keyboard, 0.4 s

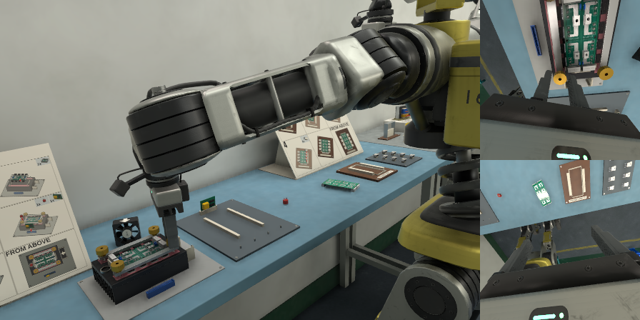R 393 66 1056, 0 100 0, 75 0 66, 110. L -166 348 654, 1 100 0, -36 0 93, 31. Base. Camera 428, -2 28 96, 100 7 0

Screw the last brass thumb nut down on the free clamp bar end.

L> q51
